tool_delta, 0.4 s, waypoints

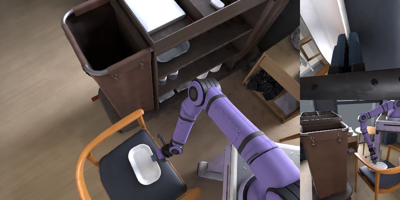R -43 1312 188, -66 72 -23, 65 69 32, 3. Camera 1792, -5 92 40, 100 5 0

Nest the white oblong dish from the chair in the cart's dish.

R502474477500500500497
